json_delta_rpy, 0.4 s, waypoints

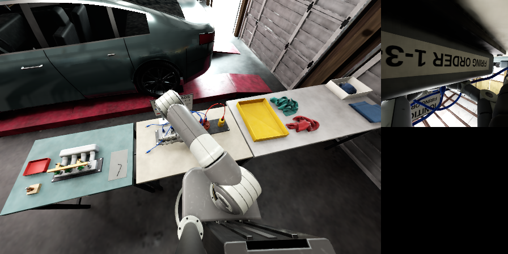R 529 284 807, 60 74 -30, -78 63 -1, 7, tips 0 -18 157, 30 126 156, 0 12 158, -30 125 156. Base. Camera 8 154 1653, 54 -2 -84, -3 -100 0

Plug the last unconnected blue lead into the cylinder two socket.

{"arm": {"position": {"x": 0.0, "y": 0.0, "z": -12.3}, "rotation": {"roll": -0.1, "pitch": 0.6, "yaw": -0.1}, "grip": 0.00, "thumb": {"thumb_x": 0.0, "thumb_y": 12.5, "thumb_z": -7.3}, "index": {"index_x": 0.0, "index_y": 0.2, "index_z": 0.0}, "middle": {"middle_x": 0.0, "middle_y": -19.3, "middle_z": -12.3}, "ring": {"ring_x": 0.0, "ring_y": -0.2, "ring_z": 0.2}}, "base": {"forward": -0.2, "left": 0.0, "turn_left": 0.0}}
